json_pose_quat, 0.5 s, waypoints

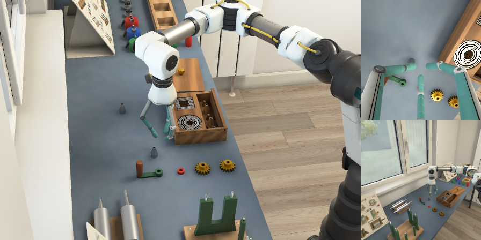R 425 -471 78, -1 1 -100, -87 49 1, 27, tips 0 -20 200, 17 10 200, -17 10 199. Base. Camera 1166 669 1287, -44 -62 -64, -83 56 3
{"arm": {"position": [0.425, -0.471, 0.078], "rotation": [0.001, 0.504, -0.864, -0.005], "gripper": 0.027, "thumb": [0.000, -0.020, 0.200], "index": [0.017, 0.010, 0.200], "middle": [-0.017, 0.010, 0.199]}, "base": [0.000, 0.000, 0.000]}

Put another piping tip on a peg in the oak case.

{"arm": {"position": [0.458, -0.469, 0.062], "rotation": [-0.003, 0.503, -0.864, 0.004], "thumb": [0.000, -0.019, 0.200]}}
